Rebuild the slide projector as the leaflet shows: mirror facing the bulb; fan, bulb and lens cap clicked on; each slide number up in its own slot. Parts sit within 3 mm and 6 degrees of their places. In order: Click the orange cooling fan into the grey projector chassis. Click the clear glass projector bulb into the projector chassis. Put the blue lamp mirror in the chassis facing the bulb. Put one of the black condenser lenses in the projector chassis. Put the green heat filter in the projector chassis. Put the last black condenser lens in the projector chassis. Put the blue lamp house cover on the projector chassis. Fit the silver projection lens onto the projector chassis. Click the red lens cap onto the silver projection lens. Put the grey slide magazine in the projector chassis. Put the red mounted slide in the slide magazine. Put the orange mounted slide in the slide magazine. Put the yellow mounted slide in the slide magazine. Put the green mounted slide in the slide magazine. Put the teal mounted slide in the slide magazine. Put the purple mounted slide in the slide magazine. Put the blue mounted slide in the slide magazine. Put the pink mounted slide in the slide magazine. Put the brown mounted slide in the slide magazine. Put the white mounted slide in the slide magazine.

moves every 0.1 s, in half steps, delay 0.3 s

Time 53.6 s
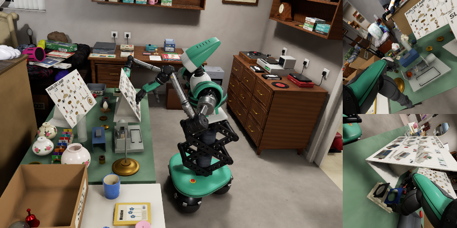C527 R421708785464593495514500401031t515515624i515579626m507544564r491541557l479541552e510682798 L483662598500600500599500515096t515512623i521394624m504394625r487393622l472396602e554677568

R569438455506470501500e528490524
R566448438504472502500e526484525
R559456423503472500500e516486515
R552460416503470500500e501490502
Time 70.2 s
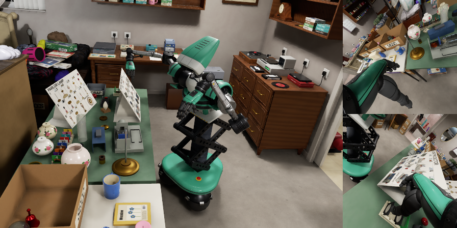C527 R435701786498600497520498402042t515508625i515585626m506543574r490540566l479539559e508656803 L537662568500600500579500561096t515512623i521394624m504394625r487393622l472396602e613677576

R489514488
R496504495
hold
hold
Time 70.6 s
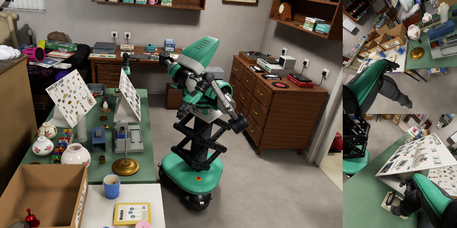C527 R428711786500600500510500400042t515508625i515585626m506543574r490540566l479539559e503658802 L537662568500600500579500561096t515512623i521394624m504394625r487393622l472396602e613677576

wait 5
R501500502
hold
hold
hold
R497514500498500501500
R496530498497500502500
R498544497
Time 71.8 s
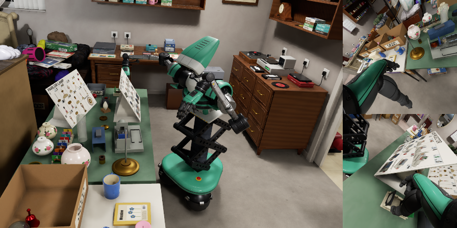C527 R428711785500600500510500400042t515508625i515585626m506543574r490540566l479539559e503658802 L537662568500600500579500561096t515512623i521394624m504394625r487393622l472396602e613677576

R499546498
R499538498500500503500
R500526500
R502514499
